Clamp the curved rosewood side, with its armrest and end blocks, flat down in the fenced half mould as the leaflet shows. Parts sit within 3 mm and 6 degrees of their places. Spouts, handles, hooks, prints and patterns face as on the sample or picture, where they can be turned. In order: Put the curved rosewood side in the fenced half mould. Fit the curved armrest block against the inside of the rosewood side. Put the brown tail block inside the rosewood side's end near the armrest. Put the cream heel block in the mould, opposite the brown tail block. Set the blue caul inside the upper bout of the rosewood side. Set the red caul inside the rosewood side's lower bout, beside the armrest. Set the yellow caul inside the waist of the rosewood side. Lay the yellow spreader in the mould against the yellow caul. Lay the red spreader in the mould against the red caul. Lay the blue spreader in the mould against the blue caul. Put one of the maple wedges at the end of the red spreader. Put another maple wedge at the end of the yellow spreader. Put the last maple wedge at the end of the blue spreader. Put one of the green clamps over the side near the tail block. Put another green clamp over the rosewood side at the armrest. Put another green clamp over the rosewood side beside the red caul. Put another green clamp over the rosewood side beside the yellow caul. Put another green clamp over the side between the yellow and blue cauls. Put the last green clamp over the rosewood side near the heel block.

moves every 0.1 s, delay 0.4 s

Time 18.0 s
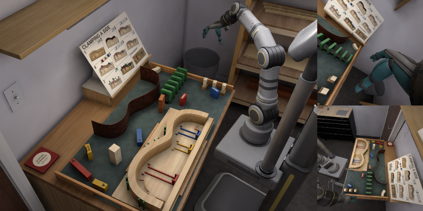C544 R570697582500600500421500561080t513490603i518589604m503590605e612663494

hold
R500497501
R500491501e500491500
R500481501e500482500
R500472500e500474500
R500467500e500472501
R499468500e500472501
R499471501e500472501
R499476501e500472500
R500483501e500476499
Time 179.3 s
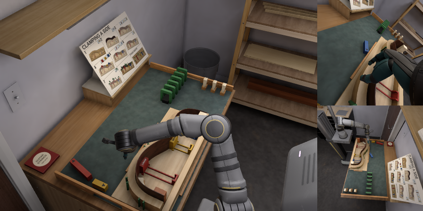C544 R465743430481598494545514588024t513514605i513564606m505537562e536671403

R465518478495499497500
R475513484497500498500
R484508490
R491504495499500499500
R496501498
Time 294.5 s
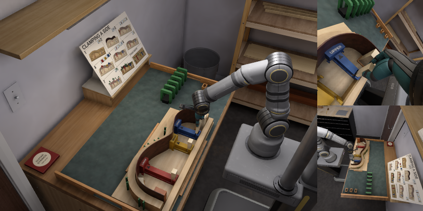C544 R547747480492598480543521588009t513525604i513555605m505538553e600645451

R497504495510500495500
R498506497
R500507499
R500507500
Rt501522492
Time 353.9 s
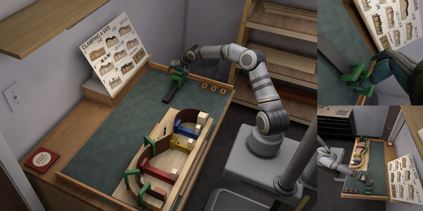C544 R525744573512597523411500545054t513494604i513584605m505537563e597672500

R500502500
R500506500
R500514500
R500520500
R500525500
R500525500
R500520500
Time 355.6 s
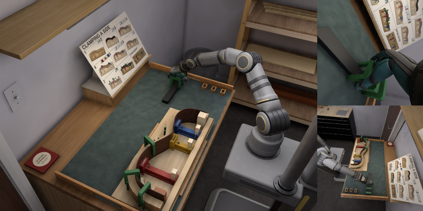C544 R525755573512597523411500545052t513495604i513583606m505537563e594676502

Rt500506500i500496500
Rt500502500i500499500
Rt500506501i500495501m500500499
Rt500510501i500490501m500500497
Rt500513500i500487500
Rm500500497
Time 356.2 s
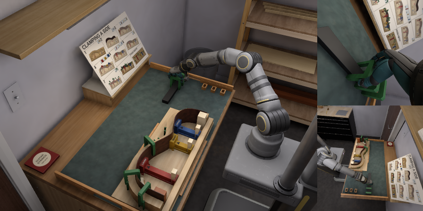C544 R525755573512597523411500545041t513503604i513577605m505537563e594676502

Ri501488500m500500497
hold
Rm500500497
hold
hold
R500495500t502520499i501481500m500500498
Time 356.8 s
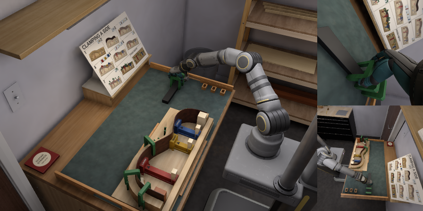C544 R525755573512597523411500545040t512504605i513576606m505537558e594676502

R500490500t502528497i502473498m500500498
R500480500t502528496i502473497m500500498
R500472499t502529496i502472497m500501498
R499465493500501501500
R497463484500502501500
R493466469500504500500
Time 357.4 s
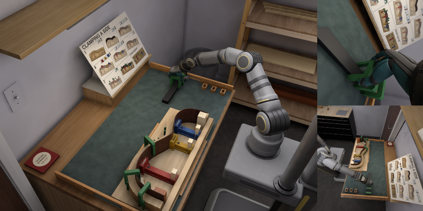C544 R525753573512597523411500545039t513504605i513575606m505537554e595675502

R490471455500506500500
R487477443500508500500
R486480437499509500500
R486483433499509500500
R485484432499509499500
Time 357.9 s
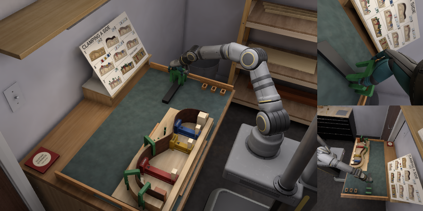C544 R523739565512597523413499548039t513505605i513575606m505538553e595665494

R485485432500510500500
R485485432500510500500e500485461
R485485432500510500500
R486486432499510500500
R485486432499510500500
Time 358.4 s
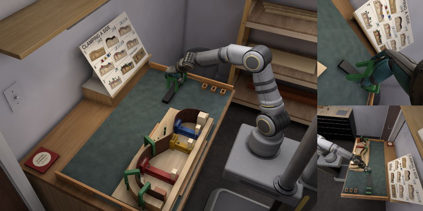C544 R517732537515597521419500559039t513505605i513575606m505538553e591653474

R485486432500510500500
R485485432500510500500
R485485432500510499500
R485485432499510500500
R485486432499509499500
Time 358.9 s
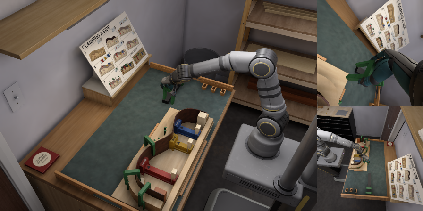C544 R511726509517597519428499570039t513505605i513575606m505538553e592649461

R486486432500509500500
R486487433500509500500
R487491438500509500500
R488497445499508500500
R491507457499506500500t503528496
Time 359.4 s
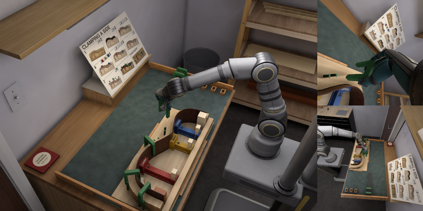C544 R505720481520597516439500579039t513505605i513575606m505538553e588649455

R493515470500504500500
R496517484
R498515493500501500500
R500509499
hold
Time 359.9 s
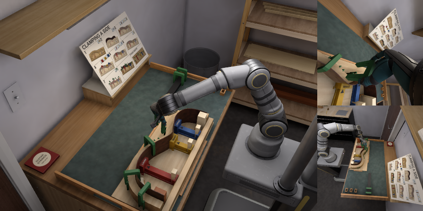C544 R501720459522597514447500585039t514505605i513575606m505538553e580653451

hold
hold
R500500502
hold
R500500501
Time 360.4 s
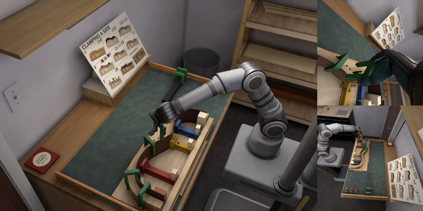C544 R500724457522597514448499585039t514505605i513575606m505538553e578654450

hold
hold
hold
hold
R501499502
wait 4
R502504502499501500500
R503509503498502501500
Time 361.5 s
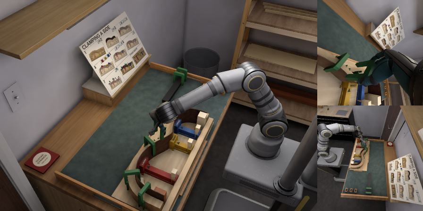C544 R500724458522597514448500585039t514505605i513575606m505538553e578654450

R506515504496502505500
R507518505494501509500
R508520506492500512500
R508521507492500513500
R507520506492500512500t500528496
R506518505494500510500
R504514503496500506500
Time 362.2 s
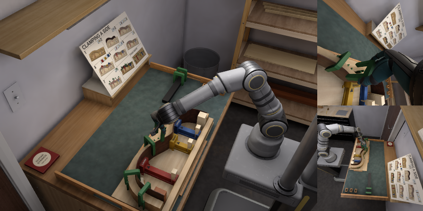C544 R502729458516598509449500586039t514505605i513575606m505538553e581652451

R503511502
R504506503
R504503504500500499500
R500501502503500494500
R494500498506500489500
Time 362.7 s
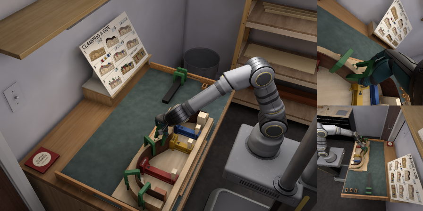C544 R504737460502600500449501586039t513505605i513575606m505538553e585650452

R489501494509500485500e470517502
R488502493510500484500
R490504495508500487500
R493506497505500491500
R496508499503500495500t503529496
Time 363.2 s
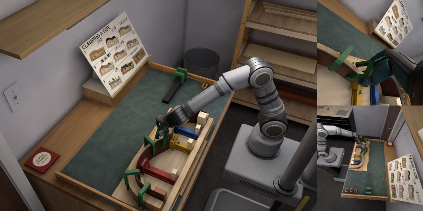C544 R504738460509600504449501586039t513505605i513575606m505538553e581653452

R498508500
R499507501
hold
hold
R500510501t504532494i502469495
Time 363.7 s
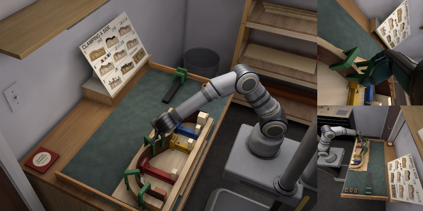C544 R501739458523596513450500586039t512505605i513575606m505538553e573658451

R500515501t505535493i503466494
R500519501500501499500
R500520502
R500518502i503466494
R500516502499501500500
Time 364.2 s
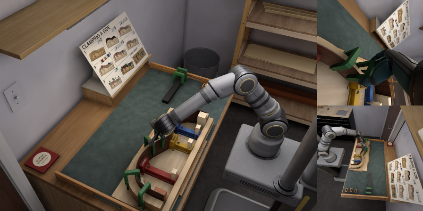C544 R500740458523596514450500586039t512504605i512575606m505538553e572659451

R500513501
R500512501
Rt503536493
hold
hold
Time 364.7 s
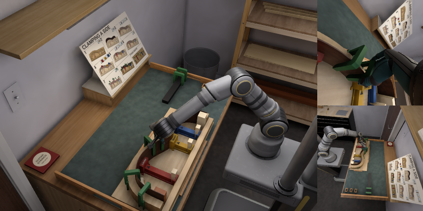C544 R500745458524596513451500587039t512504604i512575606m505538553e570661451

R501506502t502519499i502482499
R501501502500500500500t501500500i500499500
R501500502t500499500i500501500
R501500501500500500500t500499500i500501500
Rt500499500i500502500
Rt500498500i500502500
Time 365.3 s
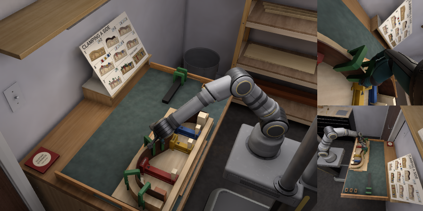C544 R500745458524596513451500587040t511504604i512575606m505538553e570661451

R500500501t501494500i500506500m500498503
Rt501496500m500499504
Ri500502500m500499508
Ri501499500m500501507
R500497502m500500506
R500493501m500501506
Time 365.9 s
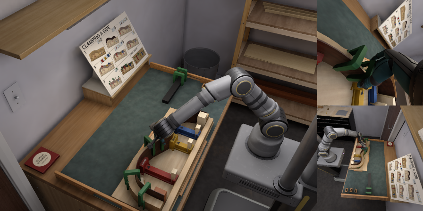C544 R500745458524596513451500587050t512497604i512582605m505537555e570661451

R500484501m500501505
R500477501m500500501
R500471501m500500498
R501471501m500499497
R501476501
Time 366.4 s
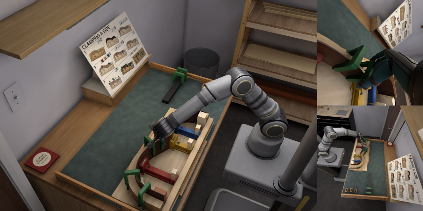C544 R500743458524596513451500587049t512497604i513581605m505537565e571660451

R501483501
R500490501
hold
hold
hold
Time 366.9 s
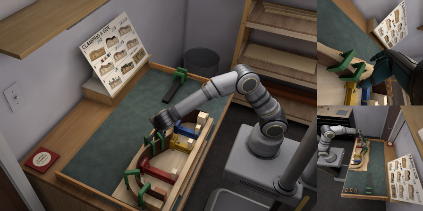C544 R500733458524596513451500587049t512497604i513581605m505536563e574657451

hold
B499497500
B498488500
B496474500
B494460500
B492449500
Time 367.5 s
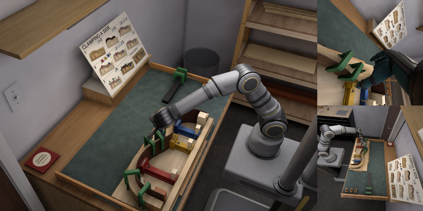C544 R500731458524596513451500587049t512497604i513581605m505536563e575657451

B491441499
B491437499
B491435500
B491437500
B491442500
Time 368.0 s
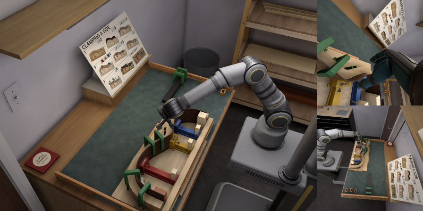C544 R512731476524596513451500587049t512497604i513581605m505536563e587657468

B492451499
B494462500
B496476500
B498489500
hold
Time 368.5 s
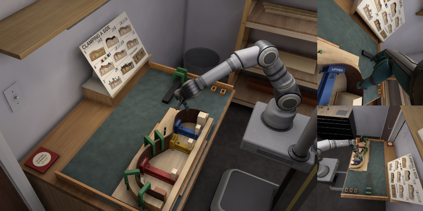C544 R530731501524596513451500587049t512497604i513581605m505536563e605657493

hold
hold
hold
R501495501t501498500i500503500
R500491502
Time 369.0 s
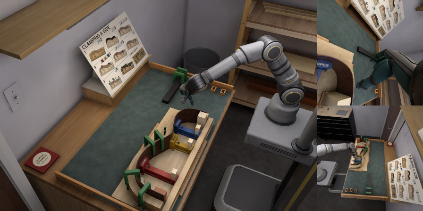C544 R534731506524596513451500587049t512497604i513581605m505536563e608657499

R500485507500499500500t500498500
R499482515500497500500
R499486529500494500500
R498493542500491500500
R498503554500488500500
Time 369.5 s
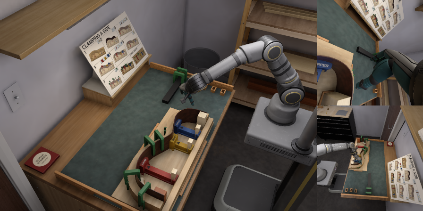C544 R534729507524596513451500587053t513495604i513585605m505536563e609656499

R497511563500486501500
R497516567500485501500
R497519570500484501500
R497519570499484500500
R497519571500484500500
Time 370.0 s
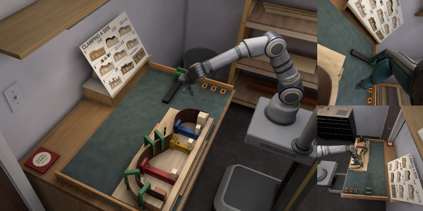C544 R533727523522596516440500580053t513494604i513584605m505536563e614654503

R497519570500484501500
R497519570500485501500
R497518567500485501500
R497517564500486501500
R498514555500488501500
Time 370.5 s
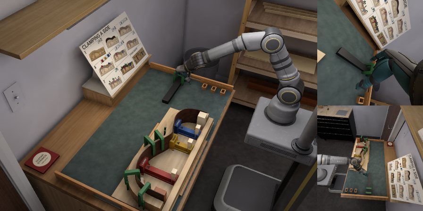C544 R531735552518596520424501565053t513494604i513584605m505536563e614655513

R499512545500490501500
R499508532500493500500
R499505521500495500500
R499502512
hold
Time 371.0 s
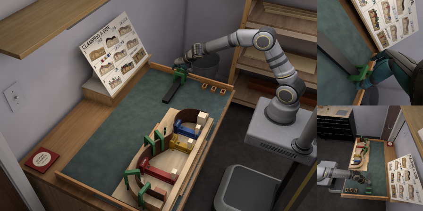C544 R530742576513597522413500550053t513494604i513584605m505536563e613662527

R500500502
hold
hold
hold
hold
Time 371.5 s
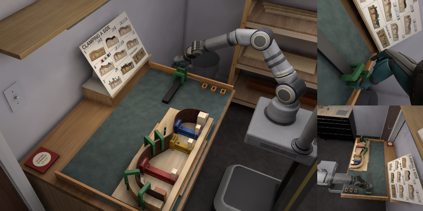C544 R530743582512597523411500546053t513494604i513584605m505536563e613665531

hold
R500503500
R500506501500499501500
R500514501
R500520501e496507505
R500525500
R500525501
R500520500
R500514501
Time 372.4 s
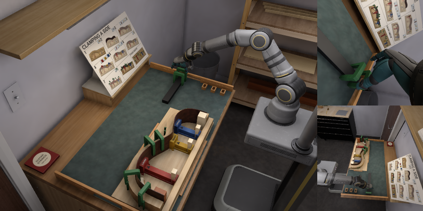C544 R530747582511597523411500545053t513494604i513584605m505536563e612666531

R500508500
hold
hold
hold
Rt500504500i500498500
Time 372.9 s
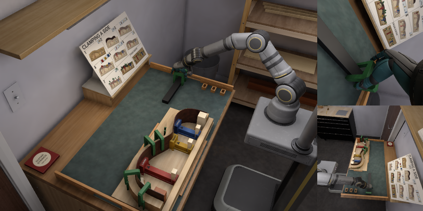C544 R530755582511597523411500545053t513494604i513584605m505536563e610669532

Rt500506500i500496500
Rt500506500
Rt500506500i500496500
Rt500506500i500496500
Rt500506500i500496500
Rt500501500i500499500
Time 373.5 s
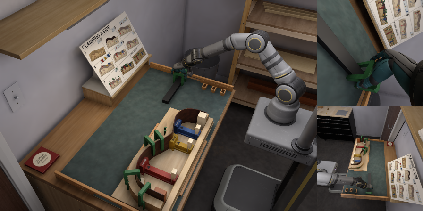C544 R530755582511597523411500545046t513500604i513581606m505536563e609669532

Rt500505500i500496500m500500499
Rt500510501i500491501m500500497
Rt500514500i500488501
Rm500500497
Ri501488500m500500497
hold
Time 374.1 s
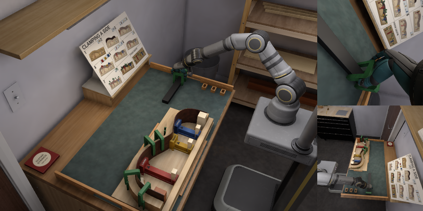C544 R530755582511597523411500545040t513504604i513577605m505536562e609669532

Rm500500497
Rt501513499
hold
Rt502513500m500500498
R500498500t502521499i500481500
R500494500t502528496i501473498m500501498
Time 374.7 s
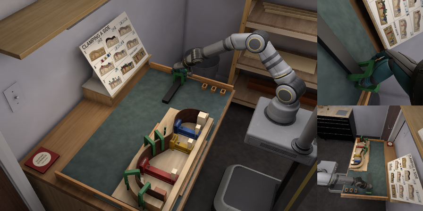C544 R530755582511597523411500545039t512505604i513576605m505536556e609669532

R500486500t502529496i501472498
R500475501t502529495i502472497m500501498
R500467497500499500500
R498462490
R497464476500498500500
R494467461500496500500
